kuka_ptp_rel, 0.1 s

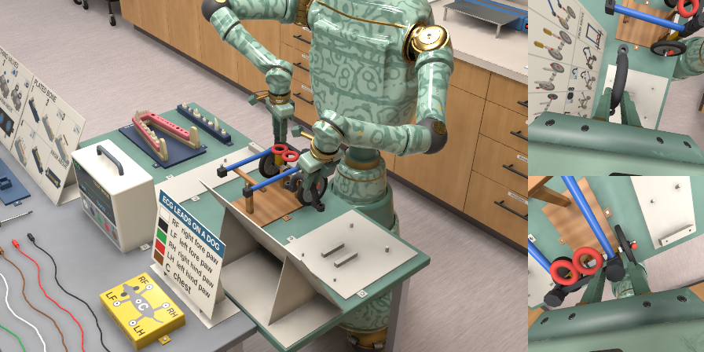R joints 107 25 -125 128 100 -70 143, 312 -103 187, 0 0 -100, -36 -93 0, 41. L joints 63 35 -44 81 121 -126 -17, 527 217 258, -4 -32 -95, -99 12 0, 17. Torso joints 411. Base. Camera 1557 1098 1202, -58 -59 -56, -71 71 -2

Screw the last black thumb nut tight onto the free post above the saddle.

R: PTP_REL {A1 1.19, A2 0.58, A3 0.36, A4 0.68, A5 1.36, A6 -0.33, A7 -0.63}
L: PTP_REL {A1 0.76, A2 -2.68, A3 -1.35, A4 -0.32, A5 -1.41, A6 1.00, A7 1.72}
L: GRIP(0.0)
